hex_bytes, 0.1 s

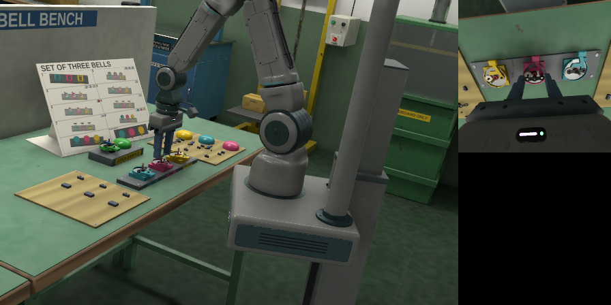R -114 539 1490, 0 100 0, -45 0 -89, 42. Base. Camera 595, 5 32 94, 99 -15 0

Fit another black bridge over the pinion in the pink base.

8017FC835800800800B28800800800
